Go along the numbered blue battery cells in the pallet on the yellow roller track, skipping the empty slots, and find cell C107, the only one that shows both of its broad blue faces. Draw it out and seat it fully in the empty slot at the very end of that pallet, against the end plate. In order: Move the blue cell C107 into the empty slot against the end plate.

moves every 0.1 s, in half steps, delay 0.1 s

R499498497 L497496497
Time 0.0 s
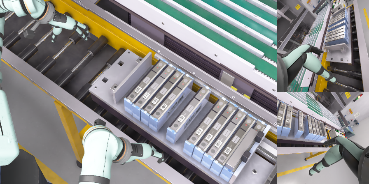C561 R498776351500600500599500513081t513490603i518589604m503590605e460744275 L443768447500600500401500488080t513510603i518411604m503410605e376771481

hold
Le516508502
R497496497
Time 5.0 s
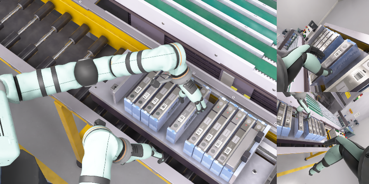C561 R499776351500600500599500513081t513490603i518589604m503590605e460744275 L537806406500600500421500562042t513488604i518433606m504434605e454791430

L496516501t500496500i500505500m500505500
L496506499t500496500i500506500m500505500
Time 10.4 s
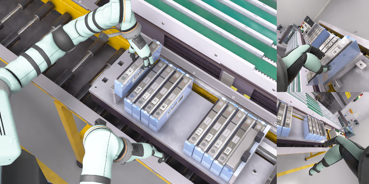C561 R499776351500600500599500513081t513490603i518589604m503590605e460744275 L497788438491599507422489561027t514480605i519440605m504439605e433790463

L506490489
L501492492
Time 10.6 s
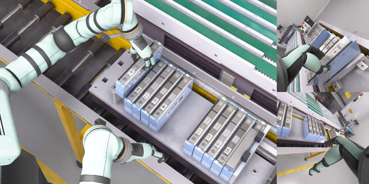C561 R499776351500600500599500513081t513490603i518589604m503590605e460744275 L498788437491599507422489561027t514480605i519440605m504439605e433790462

L497496497499500497500
L494500500496500494500
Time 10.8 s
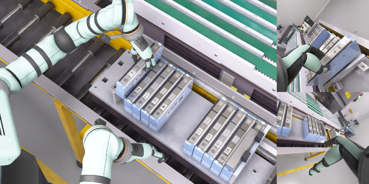C561 R499776351500600500599500513081t513490603i518589604m503590605e460744275 L498788437491599507422489561027t514480605i519440605m504440605e434791462

L489504502494500492500
L486508504493500491500
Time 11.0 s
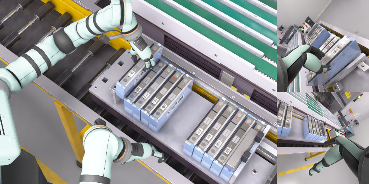C561 R499776351500600500599500513081t513490603i518589604m503590605e460744275 L498790437494600505421493561027t514480605i519440605m504440605e432794463

L486514504493500491500
L489526502494500494500
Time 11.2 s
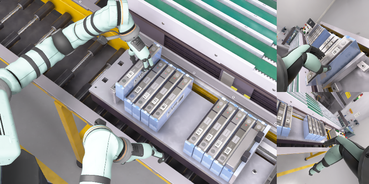C561 R499776351500600500599500513081t513490603i518589604m503590605e460744275 L497793438498600502421497561027t514480605i519440605m504440605e430799464

L491534501
L494530500e497540490
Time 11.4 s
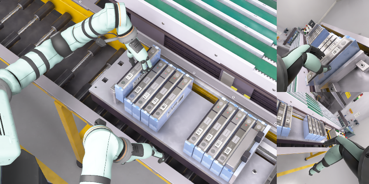C561 R499776351500600500599500513081t513490603i518589604m503590605e460744275 L496798438499600501421499561027t514480605i519440605m504440605e428803465

L494522498e500534489
L495512496e498520493
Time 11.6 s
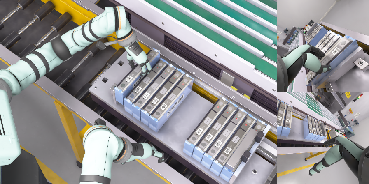C561 R499776351500600500599500513081t513490603i518589604m503590605e460744275 L496801439499600500421499561027t514480605i519440605m504440605e428806464

L497504497e499512496
L496496499e501506496
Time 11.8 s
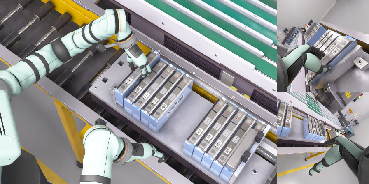C561 R499776351500600500599500513081t513490603i518589604m503590605e460744275 L496804439499600501421499561027t514480605i519440605m504440605e427809464

Le503504497
L497488497
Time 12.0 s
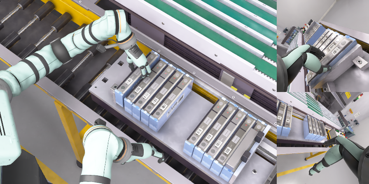C561 R499776351500600500599500513081t513490603i518589604m503590605e460744275 L496804439499600501421499561027t514480605i519440605m504440605e427809464

hold
hold
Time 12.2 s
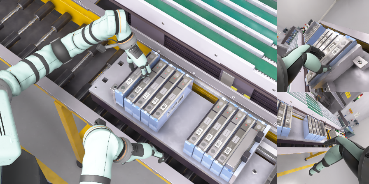C561 R499776351500600500599500513081t513490603i518589604m503590605e460744275 L496804439499600501421499561027t514480605i519440605m504440605e427809464

hold
L497494497t501483495i498512497m500505498
Lt499500500i500501500m500501500
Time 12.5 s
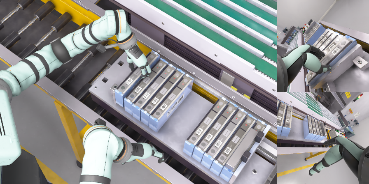C561 R499776351500600500599500513081t513490603i518589604m503590605e460744275 L496805439499600501421499561028t514480605i519440605m504440605e427809464

Lt500501500i500499500m500499500
Lt500501500i501498500m500498500
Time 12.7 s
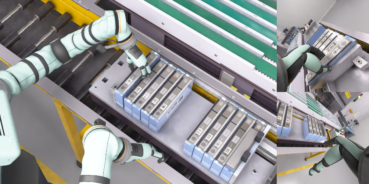C561 R498776351500600500599500513081t513490603i518589604m503590605e460744275 L496804439499600500421499561029t514481605i519440606m504439606e427809463

Lt500504500i500496500m500496500
Lt499509500i499491500m500491500
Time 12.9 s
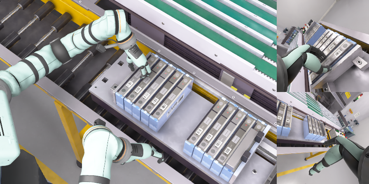C561 R498776351500600500599500513081t513490603i518589604m503590605e460744275 L496804439499600501421499561032t514482605i519438606m504437606e427809463

Lt499509500
Lt499506500i499495500m499496500
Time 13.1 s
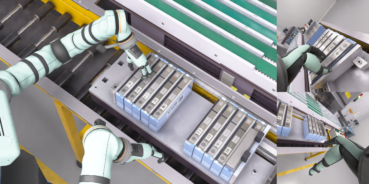C561 R498776351500600500599500513081t513490603i518589604m503590605e460744275 L496804439499600501421499561040t514486605i519434606m504433606e427809464

Li499499500
hold
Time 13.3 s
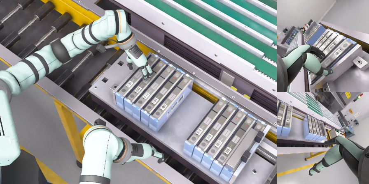C561 R498776351500600500599500513081t513490603i518589604m503590605e460744275 L496804439499600501421499561047t513490605i518431606m504431606e427809463

L496490499
L496478499
L497460497
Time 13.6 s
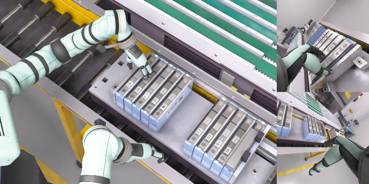C561 R498776351500600500599500513081t513490603i518589604m503590605e460744275 L496803439499600501421499561047t513491605i518431606m503431606e427808464

L499438497
L499426497
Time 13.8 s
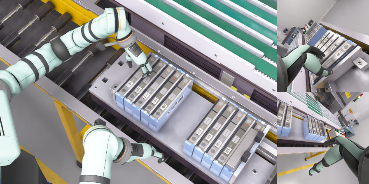C561 R498776351500600500599500513081t513490603i518589604m503590605e460744275 L496800439499600501421499561047t513491605i518431606m503431606e428806464

L497424497
L496436499e515458493
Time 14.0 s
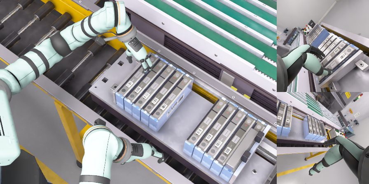C561 R498776351500600500599500513081t513490603i518589604m503590605e460744275 L496792439499600501421499561047t513491605i518431606m503431606e429799465

L496456499501500498500
L497476497
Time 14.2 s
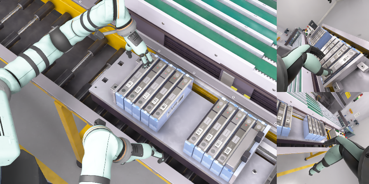C561 R498776351500600500599500513081t513490603i518589604m503590605e460744275 L496784439499600501421499561047t513491605i518431606m503431606e430792465

L499490497
L498494499
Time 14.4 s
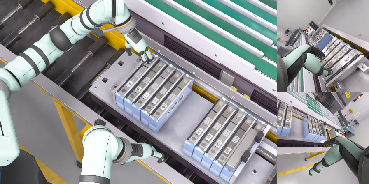C561 R498776351500600500599500513081t513490603i518589604m503590605e460744275 L496783439499600501421499561047t513491605i518431606m503431606e430792465

hold
hold
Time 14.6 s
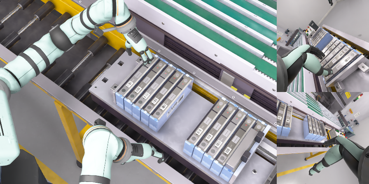C561 R499776351500600500599500513081t513490603i518589604m503590605e460744275 L496783439499600501421499561047t513491605i518431606m503431606e431791465

hold
hold
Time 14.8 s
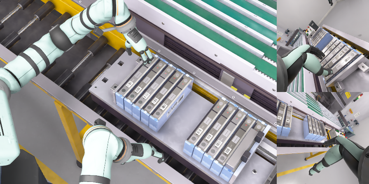C561 R498776351500600500599500513081t513490603i518589604m503590605e460744275 L496783439499600501421499561047t513491605i518431606m503431606e430791465

hold
hold
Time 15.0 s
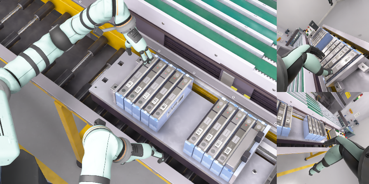C561 R498776351500600500599500513081t513490603i518589604m503590605e460744275 L496783439499600501421499561047t513491605i518431606m503431606e430791465

hold
hold
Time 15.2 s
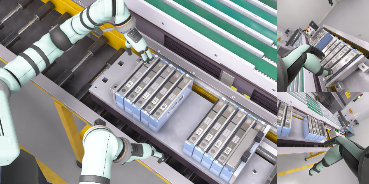C561 R498776351500600500599500513081t513490603i518589604m503590605e460744275 L496783439499600501421499561047t513491605i518431606m503431606e430791465

done
